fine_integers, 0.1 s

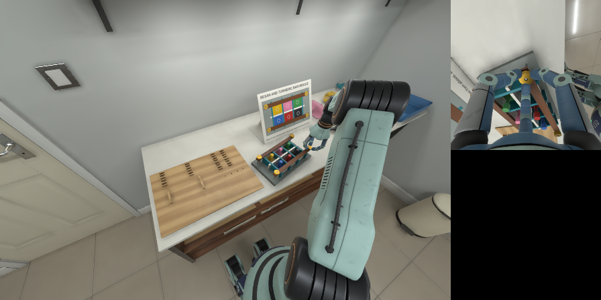R 343 -481 885, 1 -1 -100, -72 69 -1, 18, tips 0 -16 146, 14 9 145, -16 9 146. Base. Head -26 49. Camera 45 176 1485, 60 -29 -75, -43 -90 0
34261,-48130,88451,-12277,28906,-184,1760,0,-1600,14610,1364,878,14538,-1590,881,14634,0,0,0,-4492,8491

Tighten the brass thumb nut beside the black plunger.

34207,-48062,88472,-12354,28899,-160,278,0,254,13609,-981,175,13188,765,-614,13083,-4,-4,2,-4513,8496
